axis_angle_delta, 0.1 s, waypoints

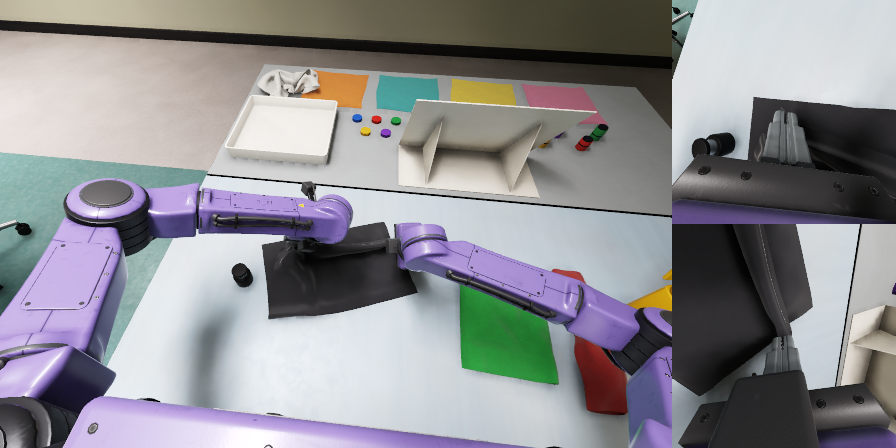R 523 -106 58, 56 8 -83, 82 12 56, 2. L 513 154 58, 28 50 -82, 24 -87 -44, 3. Base. Head 6 54. Camera 123 7 683, 58 6 -81, 10 -100 0

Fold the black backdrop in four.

right position: 0.2 0.5 1.4; rotation: 0.18 -0.70 0.69 4.7; gripper: 0.2
left position: -0.2 0.3 1.8; rotation: 0.67 0.40 0.62 6.7; gripper: 0.1
base: 0.0 0.0 0.0
head: 0.0 0.6
